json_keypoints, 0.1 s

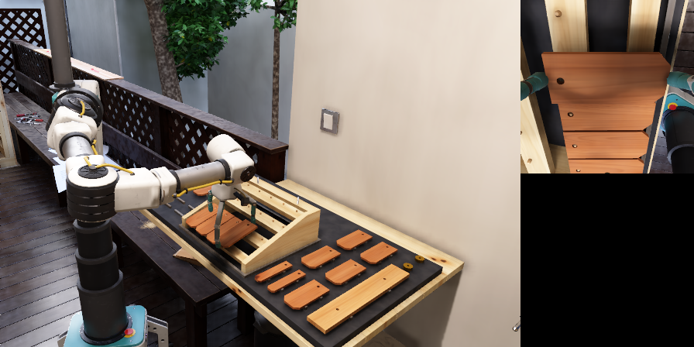R 447 -279 106, 8 33 -94, -100 0 -8, 147, tips 0 -77 200, 67 39 200, -75 43 199. Base. Camera 294 -1411 764, 20 90 -39, 98 -20 3
{"arm": {"points": [438.2, -319.1, 218.3, 530.9, -279.0, 112.4, 364.0, -279.1, 98.7], "thumb": [0.0, -76.6, 200.1], "index": [66.9, 38.7, 200.3], "middle": [-74.9, 43.4, 199.4]}, "base": [0.0, 0.0, 0.000]}

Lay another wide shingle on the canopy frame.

{"arm": {"points": [440.0, -319.6, 213.6, 524.6, -278.8, 106.7, 372.3, -278.8, 95.3], "thumb": [0.0, -69.5, 201.1], "index": [58.8, 28.4, 201.6], "middle": [-75.0, 43.6, 199.6]}, "base": [0.1, -0.1, 0.000]}
